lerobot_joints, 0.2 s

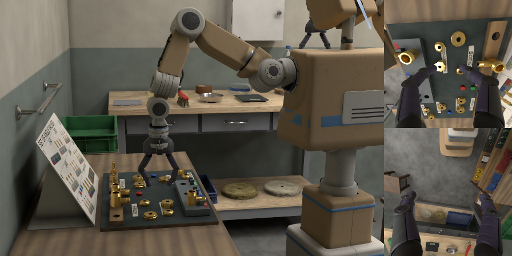R joints 156 -13 -146 64 -62 86 63, 393 -113 452, 0 0 -100, 0 100 0, 126, tips 0 -74 146, 0 74 147. L joints -22 130 -89 112 23 17 -1, 29 632 110, 0 -1 -100, 15 99 -1, 45, tips 0 31 145, 0 -31 147. Torso joints 516. Base. Camera -1324 960 609, 93 -30 -23, -30 -95 1
{"right_j1.pos": 155.7, "right_j2.pos": -13.0, "right_j3.pos": -146.3, "right_j4.pos": 64.1, "right_j5.pos": -62.3, "right_j6.pos": 85.5, "right_j7.pos": 63.5, "right_grip.pos": 100, "right_thumb_x.pos": 0.0, "right_thumb_y.pos": -74.4, "right_thumb_z.pos": 146.1, "right_index_x.pos": 0.0, "right_index_y.pos": 73.6, "right_index_z.pos": 146.7, "left_j1.pos": -21.8, "left_j2.pos": 129.9, "left_j3.pos": -88.5, "left_j4.pos": 111.6, "left_j5.pos": 22.7, "left_j6.pos": 16.9, "left_j7.pos": -1.0, "left_grip.pos": 36, "left_thumb_x.pos": 0.0, "left_thumb_y.pos": 31.3, "left_thumb_z.pos": 145.5, "left_index_x.pos": 0.0, "left_index_y.pos": -30.5, "left_index_z.pos": 146.5, "t1.pos": 516.2, "forward.pos": 0.0, "left.pos": 0.0, "turn_left.pos": 0.0}

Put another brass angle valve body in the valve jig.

{"right_j1.pos": 155.7, "right_j2.pos": -12.9, "right_j3.pos": -146.2, "right_j4.pos": 64.2, "right_j5.pos": -62.3, "right_j6.pos": 85.5, "right_j7.pos": 63.4, "right_grip.pos": 100, "right_thumb_x.pos": 0.0, "right_thumb_y.pos": -74.4, "right_thumb_z.pos": 146.1, "right_index_x.pos": 0.0, "right_index_y.pos": 73.6, "right_index_z.pos": 146.8, "left_j1.pos": -22.1, "left_j2.pos": 125.3, "left_j3.pos": -85.0, "left_j4.pos": 97.5, "left_j5.pos": 21.2, "left_j6.pos": 25.1, "left_j7.pos": 3.5, "left_grip.pos": 36, "left_thumb_x.pos": 0.0, "left_thumb_y.pos": 31.3, "left_thumb_z.pos": 146.5, "left_index_x.pos": 0.0, "left_index_y.pos": -30.6, "left_index_z.pos": 146.5, "t1.pos": 516.3, "forward.pos": 0.0, "left.pos": 0.1, "turn_left.pos": 0.0}
